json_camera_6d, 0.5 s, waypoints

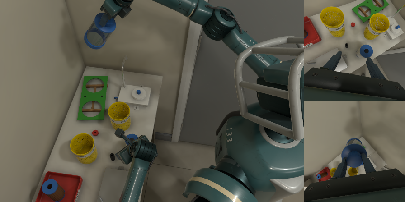R -159 -295 950, -49 29 82, 56 -62 55, 43. L -93 183 1008, -34 14 93, 77 -52 36, 76. Base. Camera 1106, 1 -56 -83
{"right": {"position": [-0.159, -0.295, 0.950], "rotation": [-0.670, -0.729, -0.139, 0.562, -0.620, 0.548], "gripper": 0.043}, "left": {"position": [-0.093, 0.183, 1.008], "rotation": [-0.539, -0.839, -0.068, 0.771, -0.524, 0.362], "gripper": 0.076}, "base": [0.000, 0.000, 0.000]}

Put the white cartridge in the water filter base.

{"right": {"position": [-0.159, -0.295, 0.950], "rotation": [-0.669, -0.730, -0.141, 0.561, -0.620, 0.549], "gripper": 0.033}, "left": {"position": [-0.035, 0.179, 1.008], "rotation": [-0.484, -0.874, -0.037, 0.822, -0.468, 0.325], "gripper": 0.076}, "base": [0.000, 0.000, 0.000]}
